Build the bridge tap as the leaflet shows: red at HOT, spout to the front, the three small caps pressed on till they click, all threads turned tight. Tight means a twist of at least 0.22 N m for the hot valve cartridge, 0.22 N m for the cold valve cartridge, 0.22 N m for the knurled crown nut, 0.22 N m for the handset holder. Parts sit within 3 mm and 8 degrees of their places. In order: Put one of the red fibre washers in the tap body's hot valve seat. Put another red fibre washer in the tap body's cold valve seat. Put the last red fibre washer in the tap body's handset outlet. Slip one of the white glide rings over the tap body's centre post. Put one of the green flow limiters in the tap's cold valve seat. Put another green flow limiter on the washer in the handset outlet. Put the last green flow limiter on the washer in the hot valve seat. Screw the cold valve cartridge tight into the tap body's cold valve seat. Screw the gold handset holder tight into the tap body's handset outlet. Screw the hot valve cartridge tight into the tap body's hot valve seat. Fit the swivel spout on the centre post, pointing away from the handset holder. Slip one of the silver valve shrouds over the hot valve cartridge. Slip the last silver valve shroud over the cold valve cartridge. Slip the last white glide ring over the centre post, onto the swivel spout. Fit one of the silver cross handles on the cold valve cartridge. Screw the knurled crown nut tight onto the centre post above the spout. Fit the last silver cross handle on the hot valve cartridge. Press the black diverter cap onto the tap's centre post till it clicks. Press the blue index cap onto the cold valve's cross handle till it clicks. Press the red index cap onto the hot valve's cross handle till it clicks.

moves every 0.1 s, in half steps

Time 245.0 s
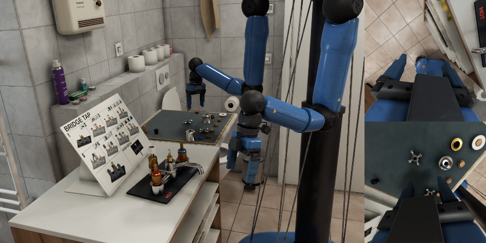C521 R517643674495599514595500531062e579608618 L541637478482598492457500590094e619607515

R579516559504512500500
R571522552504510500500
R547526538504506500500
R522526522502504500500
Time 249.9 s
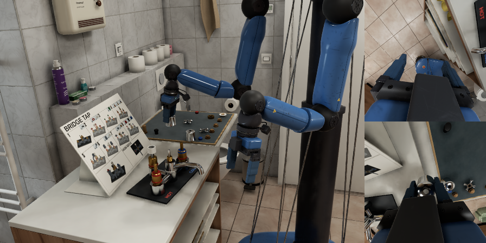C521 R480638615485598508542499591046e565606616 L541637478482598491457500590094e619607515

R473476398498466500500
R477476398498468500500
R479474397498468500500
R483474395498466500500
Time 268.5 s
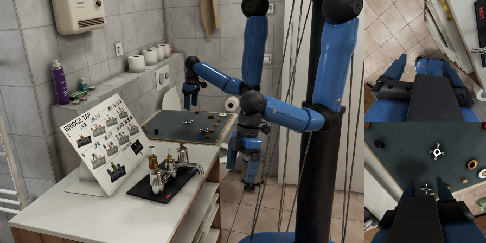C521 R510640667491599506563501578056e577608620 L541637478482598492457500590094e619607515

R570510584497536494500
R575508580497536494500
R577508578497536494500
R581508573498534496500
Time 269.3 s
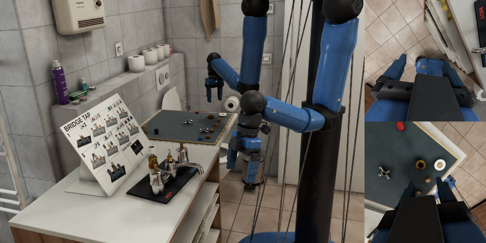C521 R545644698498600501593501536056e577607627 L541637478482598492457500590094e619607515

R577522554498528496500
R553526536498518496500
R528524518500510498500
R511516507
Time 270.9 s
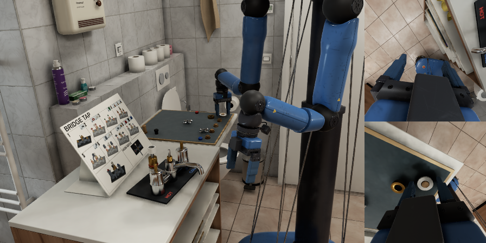C521 R555669705500600500597500525056e578607629 L541637478482598492457500590094e619607515

hold
hold
R500498500500500500479
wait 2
R500500500
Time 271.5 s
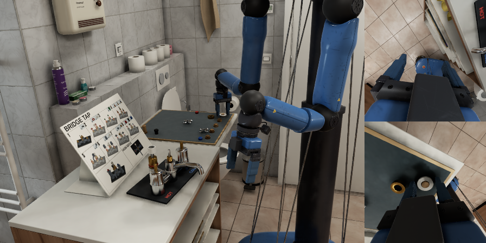C521 R555669705500600500597500525044e578607629 L541637478482598492457500590094e619607515

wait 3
R500500500500500500492
hold
hold
R500486500
R498470498
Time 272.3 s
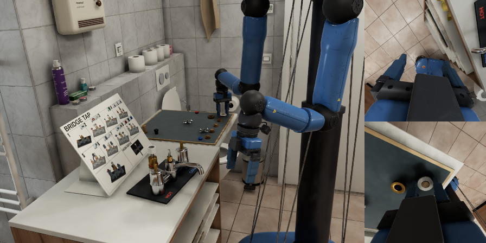C521 R555668705500600500597500525040e578607629 L541637478482598492457500590094e619607515

R487454491500498500500
R472448480500494500500
R449454464498490500500
R427464450498488500500
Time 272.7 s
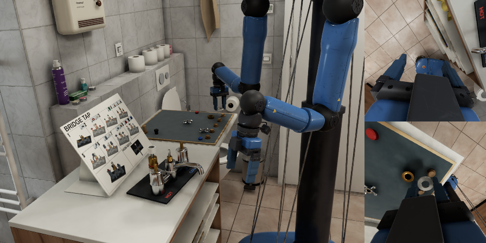C521 R549657701500600500596500529040e578607627 L541637478482598491457500590094e619607515

R417474445500486500500
R415482441500484500500
R416484437498484502500
R418484435498484502500
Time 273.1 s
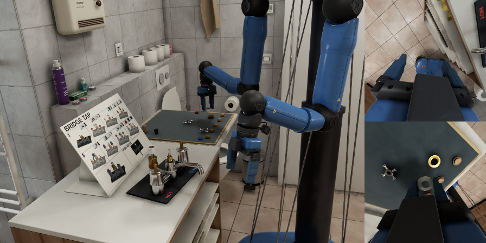C521 R530653688501600501592499540040e576607624 L540637478482598491457500590094e619607515

R422482433498482500500
R425482428498482500500
R427482424498482502500
R429482422500482502500
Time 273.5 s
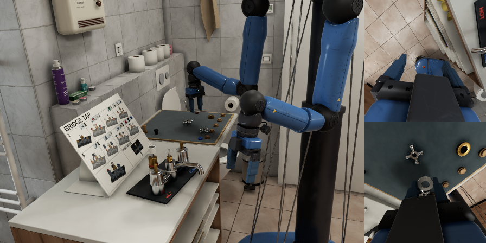C521 R514649672500600500586499552040e574607623 L541637478482598491457500590094e619607515

R435480419500482504500
R439480417501482506500
R440480413503482510500
R442480411503482512500
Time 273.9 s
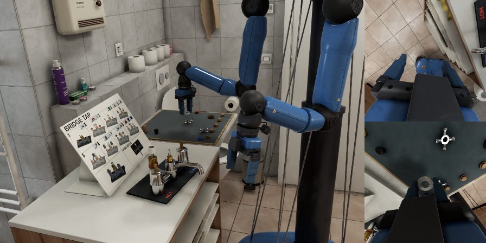C521 R500644654497600502578501563040e572607621 L541637478482598491457500590094e619607515

R450480408501482510500
R454480406499480508500
R457480403499480508500
R461478401499482510500
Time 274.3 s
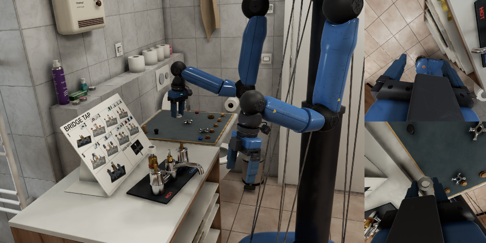C521 R490640633490599502568505573040e570607619 L541637478482598491457500590094e619607515

R467480400499482508500
R473480398496480504500
R479480395497480506500
R481480395497482508500
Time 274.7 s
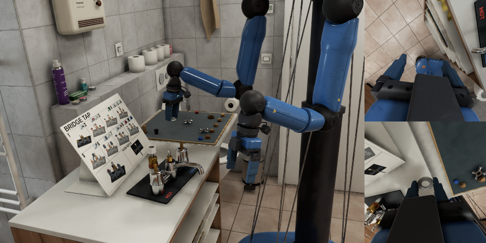C521 R484635611485599500556509582040e567607616 L541637478482598491457500590094e619607515

R485480397497482506500
R489480395496482502500
R495480394496482500500
R499482394496482500500
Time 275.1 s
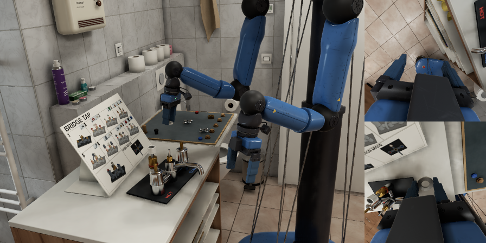C521 R482631588482598496544512589040e562606611 L541637478482598491457500590094e619607515

R499482394496482500500
R501480396498482498500
R503480395498482498500
R503482395498482500500
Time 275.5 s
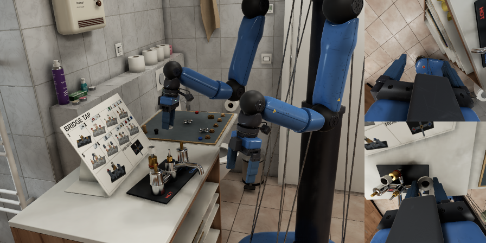C521 R482627564484598492532513594040e555603603 L541637478482598491457500590094e619607515

R503482395498482500500
R503480395498482500500
R501482398498482498500
R501484402500484496500
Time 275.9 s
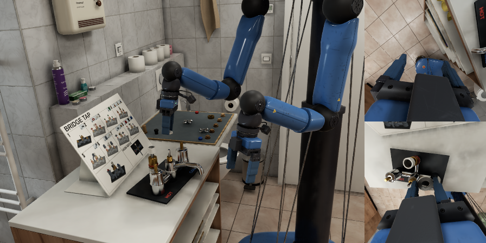C521 R482623541485598489519513597040e549598592 L541637478482598491457500590094e619607515

R505492417507486489500
R506500435513488485500
R506510459515492483500
R504518478513494485500
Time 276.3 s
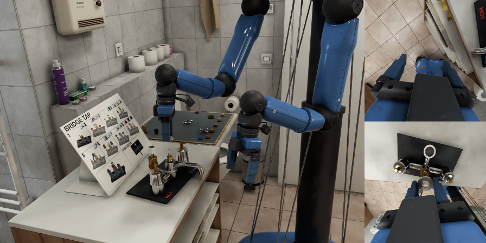C521 R483624526496600497511503599040e541590580 L541637478482598492457500590094e619607515

R501512492
R502502498
R502498502500500500500
hold
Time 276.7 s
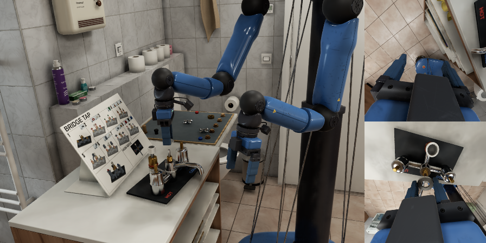C521 R484625525500600500510500600040e540588578 L541637478482598492457500590094e619607515

R500502500
R500516498
R500532500
R500548500
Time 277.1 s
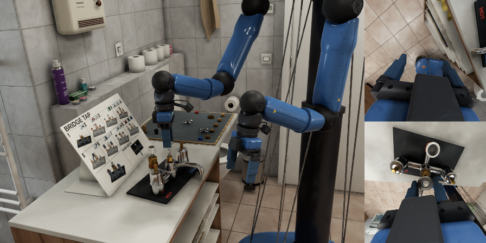C521 R484629525500600500510500600040e540588578 L541637478482598492457500590094e619607515

R500556502
R500548502
R500534500
R500528500
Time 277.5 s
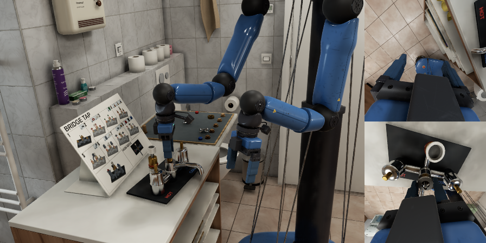C521 R483639525500600500510500600040e542590579 L541637478482598492457500590094e619607515

R502526500
R500522500
R500516500
hold
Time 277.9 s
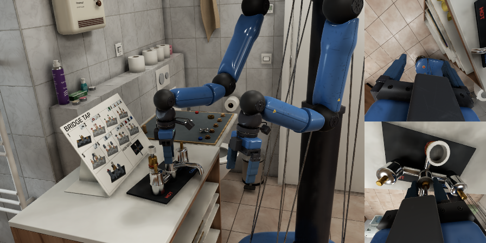C521 R483644525500600500510500600040e542590580 L541637478482598492457500590094e619607515

hold
hold
R502500500500500500514
hold
R500500500
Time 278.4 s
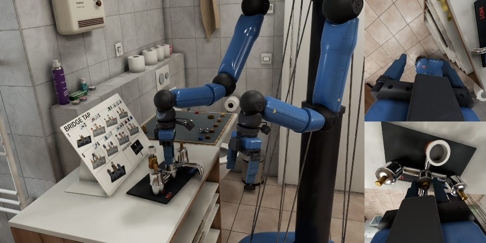C521 R484644525500600500510500600041e542590580 L541637478482598492457500590094e619607515

hold
hold
hold
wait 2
R500484500
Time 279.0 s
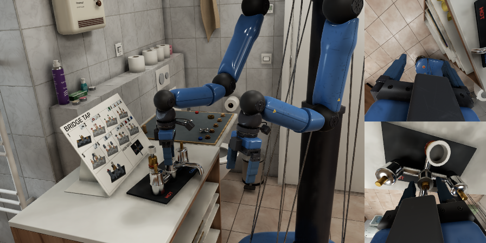C521 R484644525500600500510500600054e542590580 L541637478482598492457500590094e619607515

R500466500
R500446502
R501434510498502502500
R495444537495506506500
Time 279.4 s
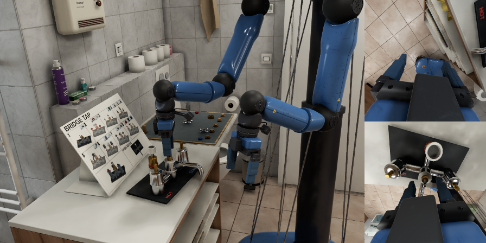C521 R483634526499600499510501599054e542590580 L540637478482598492457500590094e619607515

R492464567493510511518
R490484591493514513500
R489498605495518512500
R487506610497518510500
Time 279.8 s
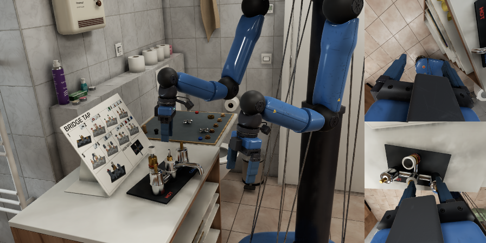C521 R481629544490599494520508598054e548598592 L541637478482598492457500590094e619607515

R487508610499518510500
R489510609501518508500
R491508609502516504500
R493508609502516504500
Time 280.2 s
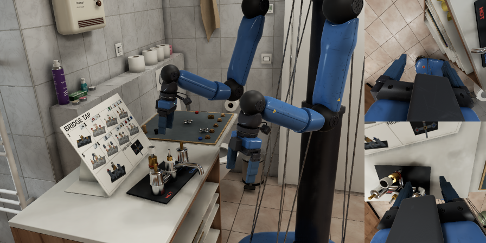C521 R479631568483599495532510594072e555603604 L541637478482598492457500590094e619607515

R495508609502518504500
R498508611504518502500
R500508610506518501500
R504508610506518497500
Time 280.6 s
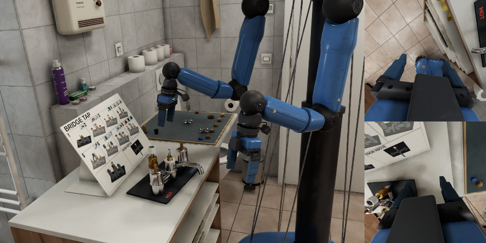C521 R478632592481598500544509589072e561605611 L541637478482598492457500590094e619607515

R508508610506518495500
R510508610506518497500
R512508609506518499500
R514506609504518500500
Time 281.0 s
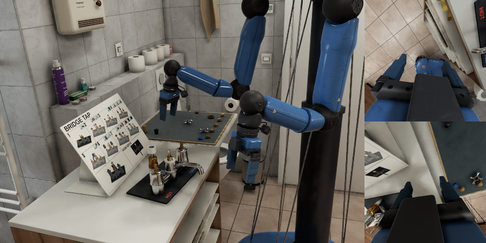C521 R480634617483598505556505583072e564606616 L541637478482598492457500590094e619607515

R518506609504518498500
R524508608503516494500
R527508606501516490500
R531508606501518492500
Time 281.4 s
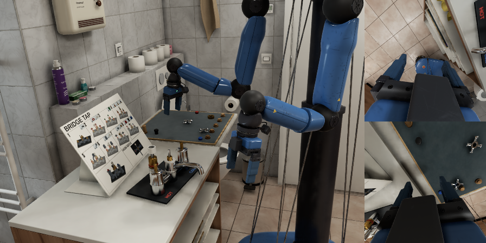C521 R485636640489599508566502575072e565606620 L541637478482598492457500590094e619607515

R533508606504518498500
R539508601504518502500
R543506599504516502500
R549508598504516502500
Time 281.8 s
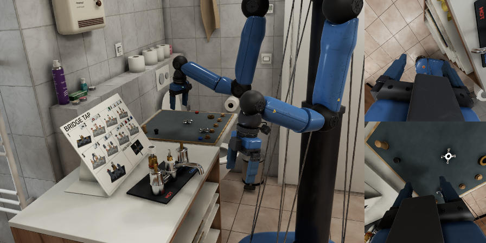C521 R494637663490599511575500566072e567606624 L541637478482598492457500590094e619607515

R551514596504516502500
R544532585502514502500
R532550569502510500500
R516550543502506500500
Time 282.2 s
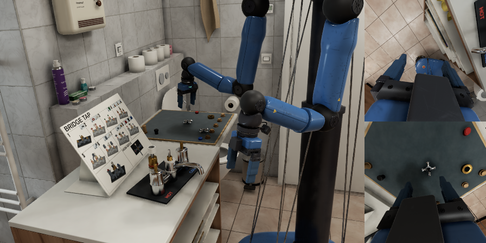C521 R503644681490599513582501557072e570607626 L541637478482598492457500590094e619607515

R504538518
R500520504
hold
hold
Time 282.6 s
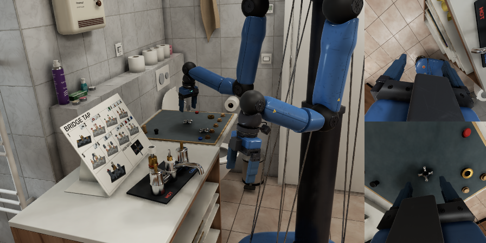C521 R504649684490599514582500557072e570607626 L540637478482598492457500590094e619607515

hold
R496516504
R495534506
R493558509500498500500
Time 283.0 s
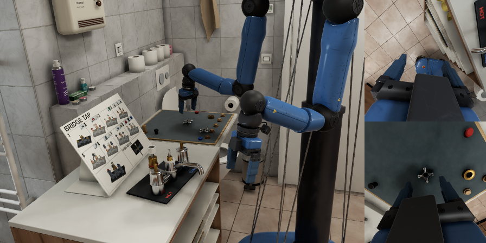C521 R503653684490599514582500557072e570607626 L541637478482598492457500590094e619607515

R493576511
R495568510502498500500
R495548508
R496532504
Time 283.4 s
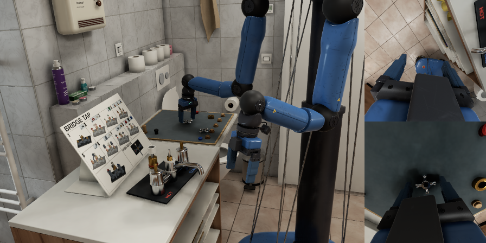C521 R502667687490599514582500558072e569606627 L541637478482598492457500590094e619607515

R498520502
R500510502
hold
hold
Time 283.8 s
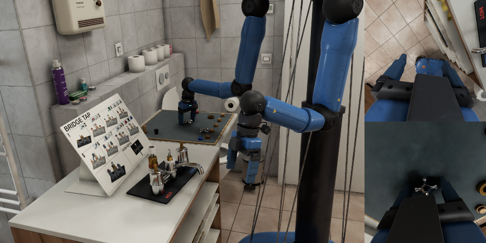C521 R502670687490598515582500558072e569606627 L541637478482598492457500590094e619607515

R500500500500500500475
hold
hold
hold
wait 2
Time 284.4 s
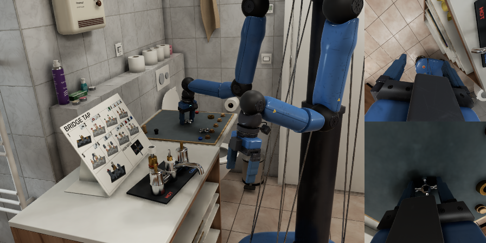C521 R502670687490598514582500558057e569606627 L541637478482598492457500590094e619607515

hold
hold
R500484500
R498468496500498500500
R488452475500488500500
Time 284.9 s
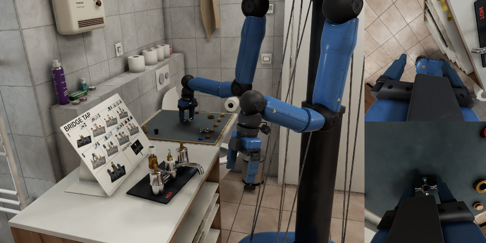C521 R501666686490598514580500559057e569606627 L541637478482598491457500590094e619607515

R477444448500478500500
R467452425500470500500
R462464411498464500500
R460470405498460500500
